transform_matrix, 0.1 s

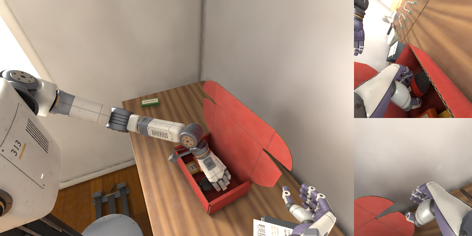R 727 -283 246, 33 90 -28, 94 -34 0, 32, tips 15 23 124, 21 70 125, 4 71 126, -12 71 122, -27 73 109. L 612 -88 40, 31 5 -95, -11 99 2, 53, tips 16 -13 124, 21 -81 125, 4 -81 125, -12 -76 121, -28 -78 109. Camera 383 -387 735, 21 69 -69, 94 -35 -6
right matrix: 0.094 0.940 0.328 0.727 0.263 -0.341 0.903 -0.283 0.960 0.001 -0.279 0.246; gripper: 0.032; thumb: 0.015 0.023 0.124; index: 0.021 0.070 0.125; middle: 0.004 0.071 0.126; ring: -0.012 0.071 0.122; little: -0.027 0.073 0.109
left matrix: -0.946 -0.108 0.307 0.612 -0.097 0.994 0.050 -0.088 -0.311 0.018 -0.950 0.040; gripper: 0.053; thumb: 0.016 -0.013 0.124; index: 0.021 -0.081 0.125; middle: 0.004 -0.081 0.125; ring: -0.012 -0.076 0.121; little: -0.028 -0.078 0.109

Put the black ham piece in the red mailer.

right matrix: 0.094 0.940 0.328 0.727 0.262 -0.341 0.903 -0.283 0.960 0.001 -0.279 0.246; thumb: 0.015 0.022 0.124; middle: 0.004 0.070 0.126
left matrix: -0.945 -0.107 0.308 0.611 -0.097 0.994 0.048 -0.091 -0.311 0.016 -0.950 0.028; gripper: 0.039; thumb: 0.016 -0.020 0.124; index: 0.021 -0.077 0.125; middle: 0.004 -0.079 0.125; ring: -0.012 -0.075 0.121
